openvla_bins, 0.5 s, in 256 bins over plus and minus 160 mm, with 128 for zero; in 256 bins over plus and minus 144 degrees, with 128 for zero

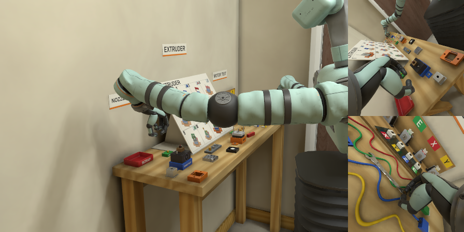R 542 -11 1802, 4 97 23, -86 -8 50, 0, tips 15 29 91, 15 49 92, 5 29 64. L -50 65 1007, 4 98 22, -62 19 -76, 7, tips 14 -25 90, 15 -53 92, 5 -37 63. Base. Camera 404, -4 -97 -22

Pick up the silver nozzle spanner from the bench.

127 106 123 128 128 128 0 128 128 128 128 128 128 128 128 128 128 128 128 128 128 128 23 128 128 128 128 128 128 128 128 128 128 128 128
